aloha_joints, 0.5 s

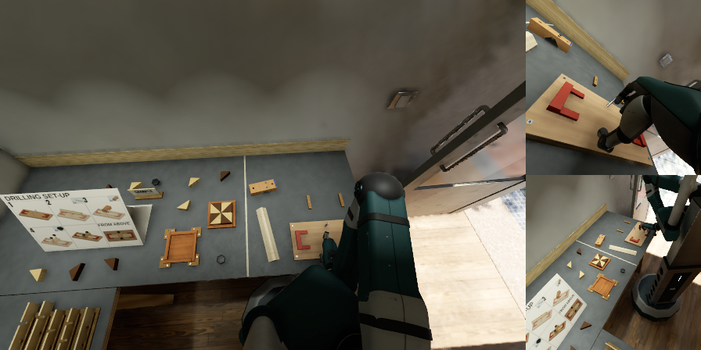R joints -41 81 141 -99 1, 278 213 74, 24 23 -94, 72 61 34, 38, tips 16 10 117, 15 82 115, 6 43 74. Torso joints 820. Base. Head 53 60. Camera -20 226 955, 30 40 -87, 79 -61 0
[-0.720, 1.421, 2.466, -1.734, 0.020, 0.39, 0.016, 0.010, 0.117, 0.015, 0.082, 0.115, 0.006, 0.043, 0.074, 0.820, 0.000, 0.000, 0.000, 0.918, 1.050]

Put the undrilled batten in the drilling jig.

[-0.854, 1.028, 2.420, -0.955, -0.008, 0.74, 0.015, -0.012, 0.123, 0.016, 0.105, 0.123, 0.006, 0.043, 0.074, 0.820, 0.000, 0.000, 0.000, 0.918, 1.050]
